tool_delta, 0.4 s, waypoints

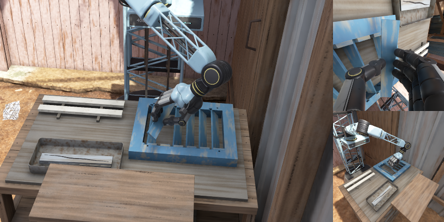R 33 991 1318, -60 79 15, -75 -62 25, 16, tips 0 -18 176, 30 21 178, 0 21 178, -30 21 178. Camera 1866, 2 59 81, 100 -4 0

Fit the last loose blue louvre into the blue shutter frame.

R470499529487513477485t500527486i500487495m500485494r500485494
